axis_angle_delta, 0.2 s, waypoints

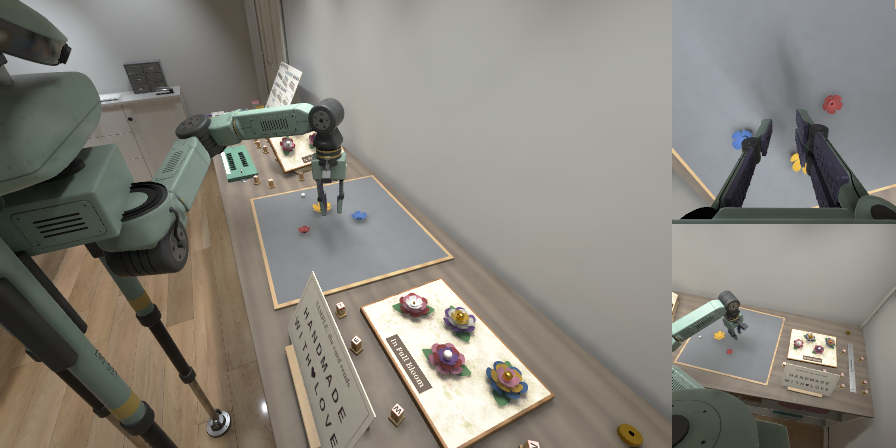R 645 114 946, 0 -1 -100, -89 45 0, 30. Base. Camera 397 -567 1406, 29 76 -58, 92 -38 -4

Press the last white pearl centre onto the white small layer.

position: -0.6 5.6 -0.1; rotation: 0.12 -0.05 -0.99 4.0
base: 0.0 0.0 0.0
